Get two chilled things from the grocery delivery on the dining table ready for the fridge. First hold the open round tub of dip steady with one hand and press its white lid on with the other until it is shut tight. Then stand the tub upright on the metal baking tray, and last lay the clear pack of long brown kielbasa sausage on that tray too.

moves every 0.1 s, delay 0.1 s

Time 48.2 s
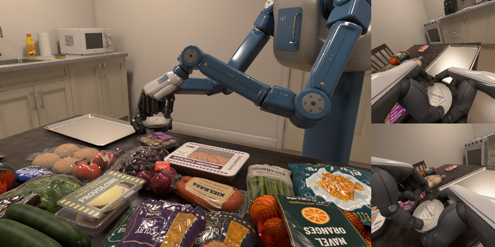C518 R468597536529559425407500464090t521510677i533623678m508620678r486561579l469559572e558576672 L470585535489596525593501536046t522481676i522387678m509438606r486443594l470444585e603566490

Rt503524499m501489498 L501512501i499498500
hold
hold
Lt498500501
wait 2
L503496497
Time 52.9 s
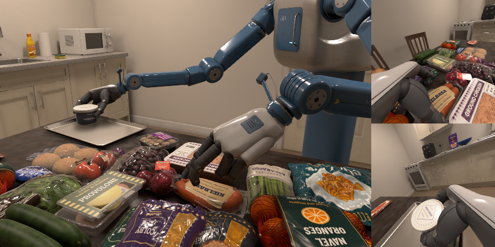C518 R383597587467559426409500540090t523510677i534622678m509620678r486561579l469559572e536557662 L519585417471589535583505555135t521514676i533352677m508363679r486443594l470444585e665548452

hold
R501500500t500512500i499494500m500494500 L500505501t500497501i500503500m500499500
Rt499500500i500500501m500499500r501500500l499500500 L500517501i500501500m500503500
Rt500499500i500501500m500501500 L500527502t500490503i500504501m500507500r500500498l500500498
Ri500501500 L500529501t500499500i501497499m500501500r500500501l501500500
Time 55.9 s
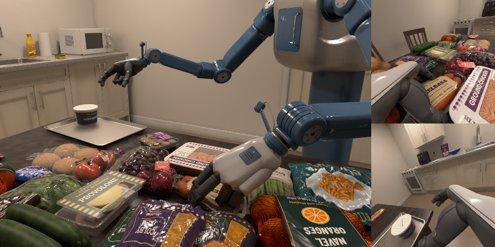C518 R405569634466559426409500541120t521496677i534637678m509637678r486557594l470555584e554566706 L519604418472589535583505555099t523497678i533373679m509380678r486443590l470444581e663554457

Lt500476499i500510499m500512498r500499496
L500500501t499476499i500511499m499513498r500499496l500499497
Lt499475499i500511500m499513499r500499496l500499497
Lt499474498i500512499m499515498r500499496l500499497
R501499501 Lr500499496l500499497
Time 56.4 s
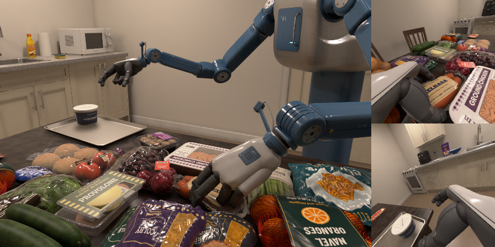C518 R405569635467559426409500541120t521496677i534637678m509637678r486557594l470555584e554565707 L519604418472589536583504555089t523491678i533379679m509384677r486442584l470442576e663554456

Lt500474498i500512499m500515498l500499497
L500499501t500473497i500513499m500517497r499498498l500499498
L500492501t500473497r499498498
L500483501t500472497i499513499m499516497l500499499
L500472501t501472497i499514499m499517497r500498499
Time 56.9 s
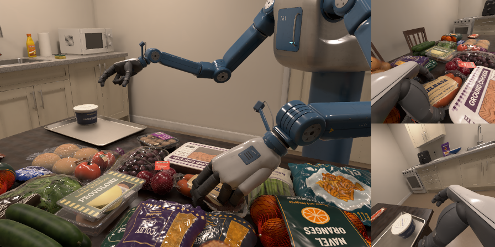C518 R404569634467559426409500540120t521496677i534637678m509637678r486557594l470555584e554565707 L519603418472589535583504555078t522485677i533384678m510389677r486440580l469441573e663554456

L501464501t501472496i499515499m499517497r500499499
L502457501m499517497
L502453500t502471496i500514498m499517496
L501452501t502471496i500514498m499517496
L500455501i500514498m499517496
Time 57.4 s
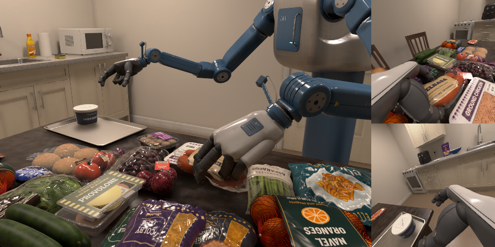C518 R405569635467559426409500540120t521496677i534637678m509637678r486557594l470555584e554565707 L519585417471589535583505556069t521482676i533389678m509394678r486439580l469440572e665549452

L500469501t502471496m499517496
Li500513499
Lt502471496m499516496
Li500513499m499516496
Lt502470496i499513498
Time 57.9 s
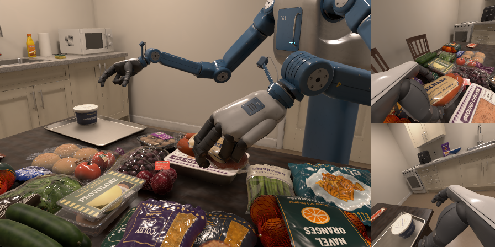C518 R405569634467559426409500540120t521496677i534637678m509637678r486557594l470555584e554565707 L519576417471589535583505555064t521481676i533393678m509397678r486439580l469440572e665544449

Lt502470495m500517495
Li499513497
Lt502470495
Li500513498m499516495
Lt502471495
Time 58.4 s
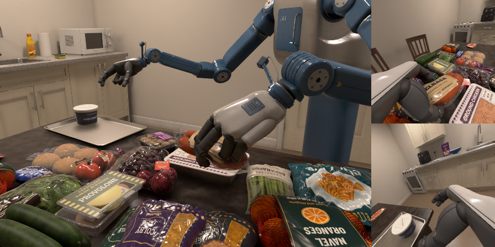C518 R405569634467559426409500540120t521496677i534637678m509637678r486557594l470555584e554565707 L519576417471589535583505555059t521478676i533395677m510400678r486439580l469440572e665544449

Lm499516495
Lt502470495i499512498
Lm499516495
Li499512498
hold
Li500512498
hold
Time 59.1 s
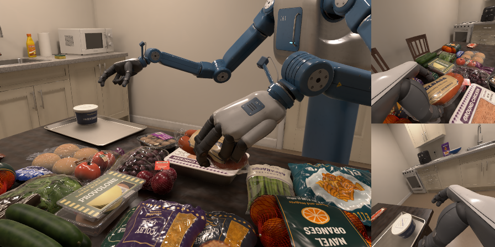C518 R405569634467559426409500540120t521496677i534637678m509637678r486557594l470555584e554565707 L519576417471589535583505555057t521477676i533397678m510401678r486439580l469440572e665544449

Lm498516495
L493497511i499512498
L479498528
L467498544t503470495
L462498549500499500500
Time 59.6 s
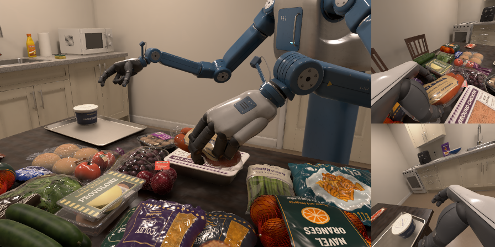C518 R405569634467559426409500540120t521496677i534637678m509637678r486557594l470555584e554565707 L513576424471589536583504555056t521477676i533397678m509402678r486439580l469440572e662546450

L462497549
L463497548i499512498
L463497548m500516495
L463498548
R501499501 L463498548
